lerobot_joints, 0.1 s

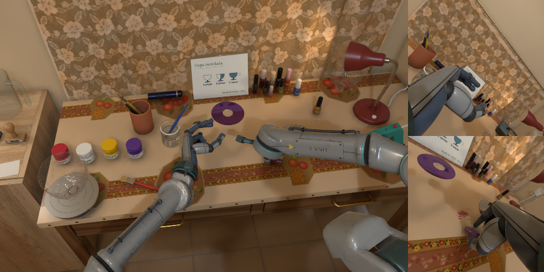R joints 133 8 55 92 72 87 -102, 564 7 785, -1 -1 -100, 87 -49 0, 9, tips 15 28 122, 15 67 123, 6 36 87, -9 31 79, -18 32 70. L joints 123 91 59 133 -11 24 -6, 554 185 931, 53 -85 1, -84 -53 -9, 40, tips 15 -20 122, 24 -75 123, 6 -75 123, -9 -31 78, -18 -32 70. Torso joints 543. Camera -84 227 1654, 65 -1 -76, -4 -100 -2
{"right_j1.pos": 133.3, "right_j2.pos": 7.8, "right_j3.pos": 54.6, "right_j4.pos": 92.0, "right_j5.pos": 71.7, "right_j6.pos": 87.1, "right_j7.pos": -102.3, "right_grip.pos": 10, "right_thumb_x.pos": 15.4, "right_thumb_y.pos": 27.8, "right_thumb_z.pos": 121.5, "right_index_x.pos": 15.4, "right_index_y.pos": 67.5, "right_index_z.pos": 122.8, "right_middle_x.pos": 5.9, "right_middle_y.pos": 36.5, "right_middle_z.pos": 86.8, "right_ring_x.pos": -8.7, "right_ring_y.pos": 31.4, "right_ring_z.pos": 78.6, "right_little_x.pos": -18.5, "right_little_y.pos": 32.4, "right_little_z.pos": 70.5, "left_j1.pos": 122.9, "left_j2.pos": 91.2, "left_j3.pos": 58.8, "left_j4.pos": 133.1, "left_j5.pos": -10.7, "left_j6.pos": 24.4, "left_j7.pos": -5.5, "left_grip.pos": 43, "left_thumb_x.pos": 15.4, "left_thumb_y.pos": -20.1, "left_thumb_z.pos": 121.7, "left_index_x.pos": 23.8, "left_index_y.pos": -75.0, "left_index_z.pos": 122.8, "left_middle_x.pos": 6.2, "left_middle_y.pos": -74.5, "left_middle_z.pos": 122.6, "left_ring_x.pos": -9.0, "left_ring_y.pos": -31.2, "left_ring_z.pos": 78.4, "left_little_x.pos": -18.4, "left_little_y.pos": -32.5, "left_little_z.pos": 70.5, "t1.pos": 543.2}

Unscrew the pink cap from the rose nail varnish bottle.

{"right_j1.pos": 132.7, "right_j2.pos": 7.7, "right_j3.pos": 54.4, "right_j4.pos": 92.4, "right_j5.pos": 71.2, "right_j6.pos": 86.5, "right_j7.pos": -101.4, "right_grip.pos": 10, "right_thumb_x.pos": 15.8, "right_thumb_y.pos": 27.8, "right_thumb_z.pos": 121.6, "right_index_x.pos": 14.6, "right_index_y.pos": 68.4, "right_index_z.pos": 122.6, "right_middle_x.pos": 5.9, "right_middle_y.pos": 36.5, "right_middle_z.pos": 86.2, "right_ring_x.pos": -8.7, "right_ring_y.pos": 31.2, "right_ring_z.pos": 78.2, "right_little_x.pos": -18.2, "right_little_y.pos": 32.6, "right_little_z.pos": 71.0, "left_j1.pos": 122.9, "left_j2.pos": 91.2, "left_j3.pos": 58.8, "left_j4.pos": 133.2, "left_j5.pos": -10.7, "left_j6.pos": 24.5, "left_j7.pos": -5.5, "left_grip.pos": 43, "left_thumb_x.pos": 15.2, "left_thumb_y.pos": -20.2, "left_thumb_z.pos": 121.7, "left_index_x.pos": 23.8, "left_index_y.pos": -74.6, "left_index_z.pos": 122.8, "left_middle_x.pos": 6.1, "left_middle_y.pos": -74.7, "left_middle_z.pos": 122.6, "left_ring_x.pos": -9.2, "left_ring_y.pos": -31.1, "left_ring_z.pos": 77.9, "left_little_x.pos": -17.9, "left_little_y.pos": -32.0, "left_little_z.pos": 71.3, "t1.pos": 543.2}
